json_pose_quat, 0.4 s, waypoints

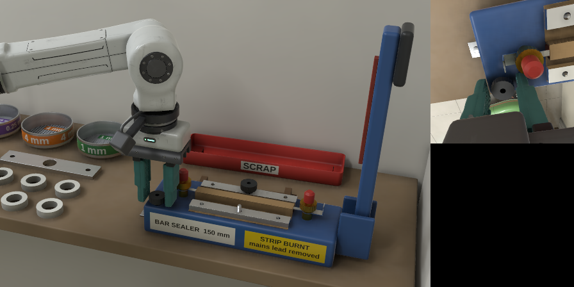R 744 -254 67, 0 0 -100, -18 -98 0, 34. Camera -92 -416 618, 88 8 -48, 10 -99 3
{"arm": {"position": [0.744, -0.254, 0.067], "rotation": [0.001, 0.996, -0.090, 0.001], "gripper": 0.034}}

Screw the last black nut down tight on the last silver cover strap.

{"arm": {"gripper": 0.000}}
